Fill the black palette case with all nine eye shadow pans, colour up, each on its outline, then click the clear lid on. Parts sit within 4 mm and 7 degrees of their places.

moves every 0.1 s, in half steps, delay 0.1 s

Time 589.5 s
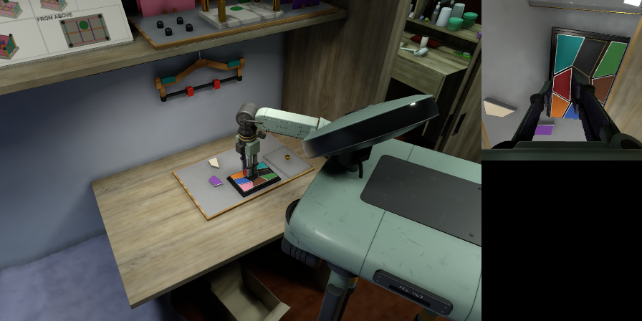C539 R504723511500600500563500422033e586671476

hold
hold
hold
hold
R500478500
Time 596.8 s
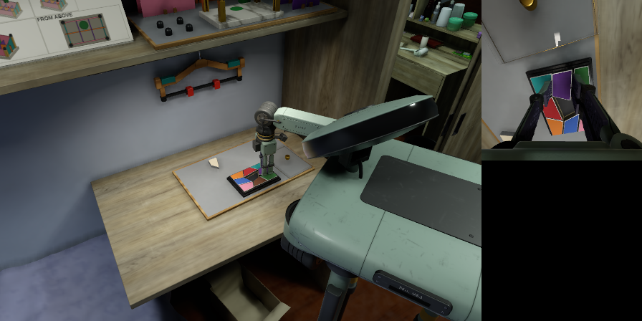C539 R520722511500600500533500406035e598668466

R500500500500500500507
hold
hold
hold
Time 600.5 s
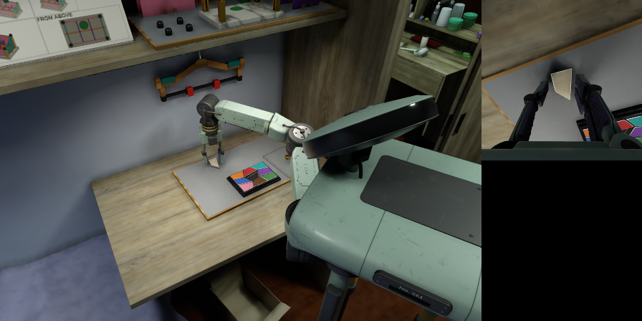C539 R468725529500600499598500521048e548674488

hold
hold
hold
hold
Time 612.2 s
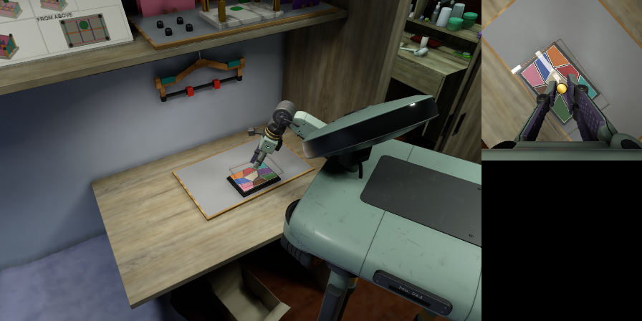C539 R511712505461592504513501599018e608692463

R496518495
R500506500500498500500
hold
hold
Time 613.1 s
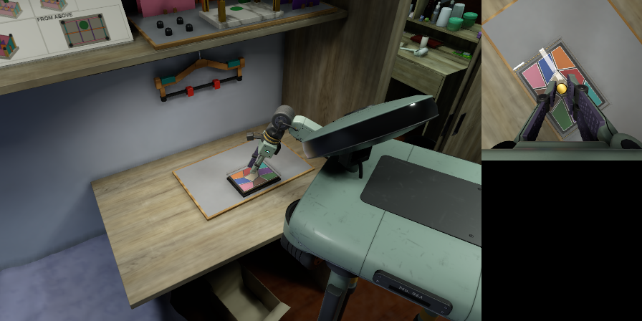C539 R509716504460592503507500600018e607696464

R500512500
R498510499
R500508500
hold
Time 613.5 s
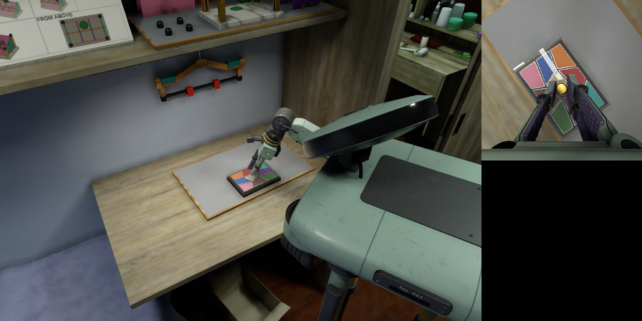C539 R509718504460592503507500600018e608698463

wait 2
R498506499
R498512499
R498516499
R496520500
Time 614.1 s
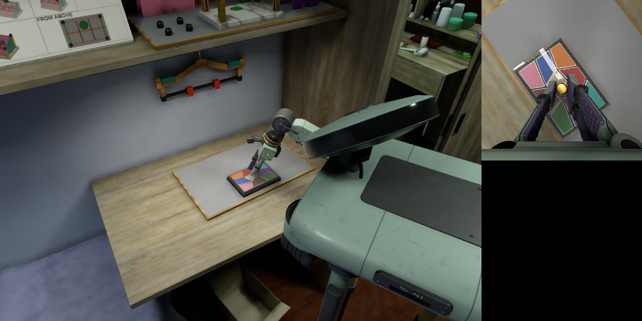C539 R510719504460591503507500600018e608698463

R496524500
R496526500
hold
hold
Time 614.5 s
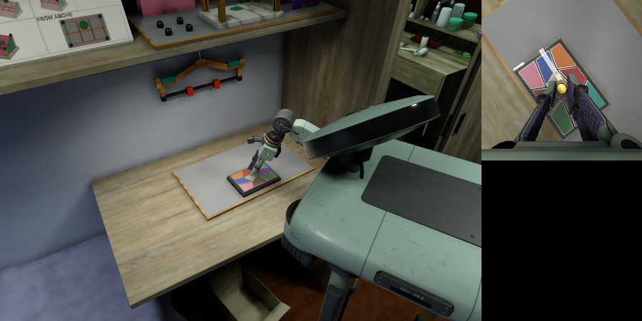C539 R510719504459591503508500600018e608699463

R496518500
R498510499
R498504499
R500500500
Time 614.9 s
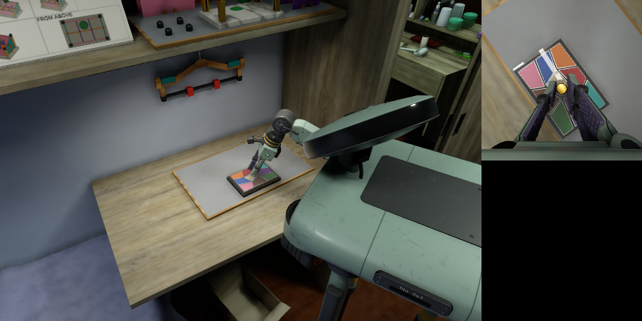C539 R510719504459591503508500600018e608699463

R500498500
R500496500
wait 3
R500498500500500500517
hold
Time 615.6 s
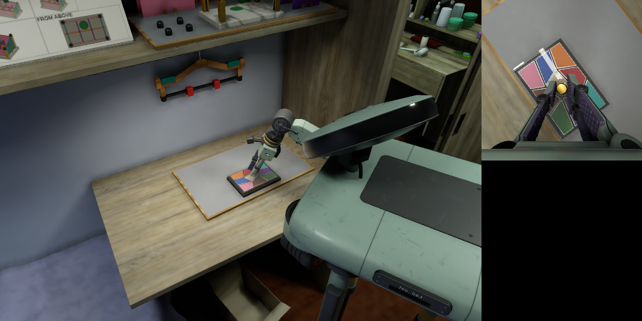C539 R510719504460592503508500600018e608698463

R500500500
hold
hold
hold
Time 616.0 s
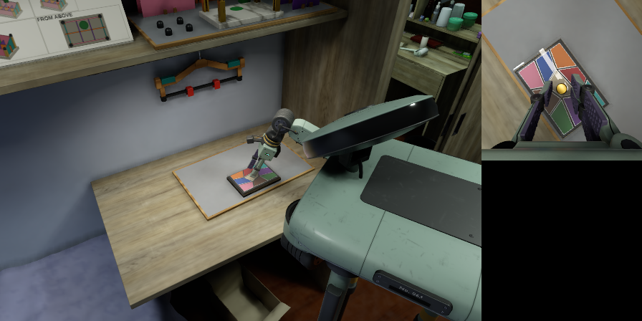C539 R509719504460592503508500600036e608698463

R503496499500500500504
R510480498
R516460499500500500508
R519436498
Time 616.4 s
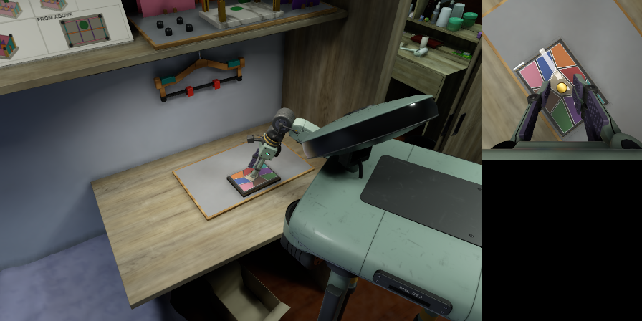C539 R510718504460592503508500600040e608697463

R519420498500500500513
R519412498
R516410499498500499510
R512428499
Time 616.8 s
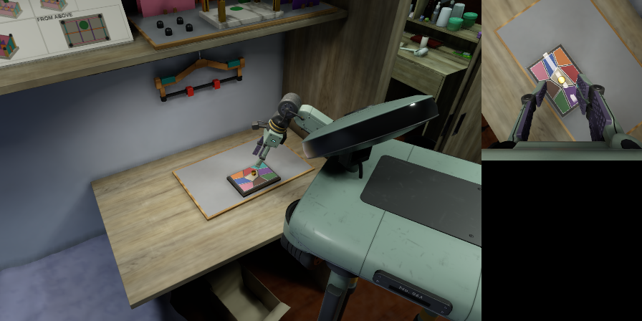C539 R515701503460592503508500600056e608689462

R509448500
R504474500
hold
R500500500
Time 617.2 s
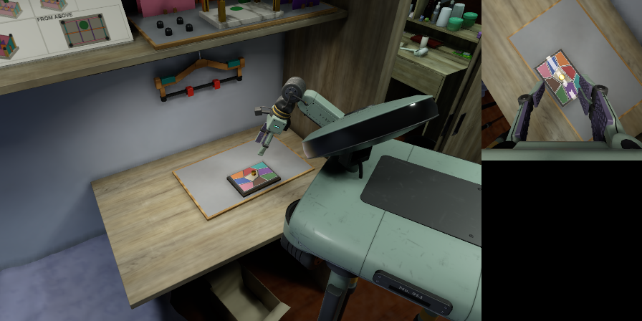C539 R517689503460592503508500600060e607682463

hold
hold
hold
hold
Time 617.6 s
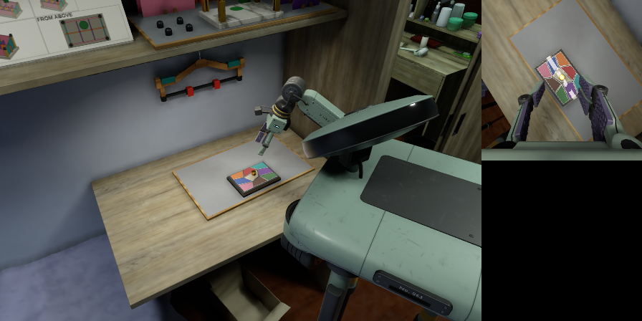C539 R517689503460592503508500600060e606682463

hold
hold
hold
hold
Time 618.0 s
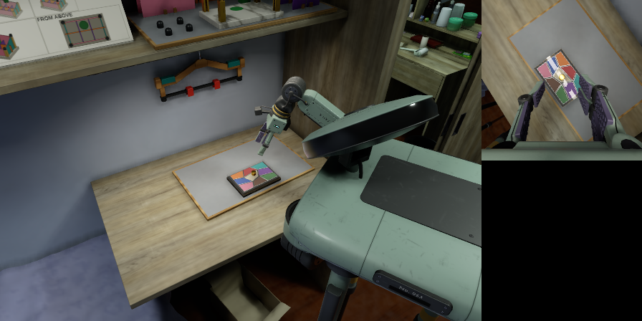C539 R517689503460592503508500600060e607682463

done
